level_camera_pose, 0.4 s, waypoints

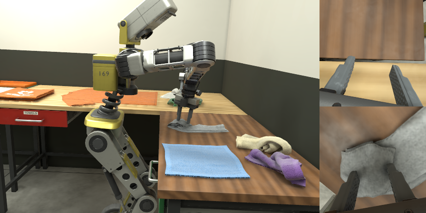R 133 344 1229, -10 99 6, 85 12 -51, 44. L 177 265 1564, -8 88 -46, -98 0 19, 55. Base. Camera 1184, 1 22 97, 100 -5 0
R533586557490599506585512449044 L544566641492588454402500519055 B500500500

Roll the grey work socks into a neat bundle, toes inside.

R533590557486599508585516450038
